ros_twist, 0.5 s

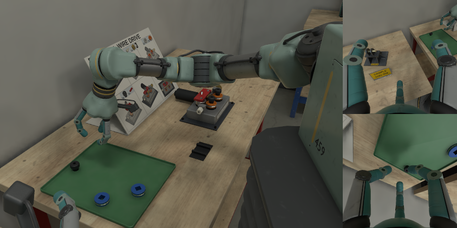R 573 -375 117, 29 -8 -95, 33 94 2, 42, tips 0 -29 146, 26 14 146, -25 14 147. L 504 145 304, 69 -54 -47, -42 -84 35, 142, tips 0 82 147, 71 -41 147, -71 -41 147. Base. Camera 319 345 624, 4 -86 -51, -100 -5 0

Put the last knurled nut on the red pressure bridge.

right_twist: {linear: {x: 0.088, y: 0.039, z: -0.077}, angular: {x: 0.06, y: 0.42, z: 0.43}}
right_gripper: {position: 0.042}
right_thumb: {thumb_x: 0.000, thumb_y: 0.000, thumb_z: 0.000}
right_index: {index_x: 0.000, index_y: 0.000, index_z: 0.000}
right_middle: {middle_x: 0.000, middle_y: 0.000, middle_z: 0.000}
left_twist: {linear: {x: 0.000, y: 0.001, z: 0.000}, angular: {x: 0.00, y: 0.00, z: 0.00}}
left_gripper: {position: 0.142}
left_thumb: {thumb_x: 0.000, thumb_y: 0.000, thumb_z: 0.000}
left_index: {index_x: 0.000, index_y: 0.000, index_z: 0.000}
left_middle: {middle_x: 0.000, middle_y: 0.000, middle_z: 0.000}
cmd_vel: {linear: {x: 0.000, y: 0.000}, angular: {z: 0.000}}
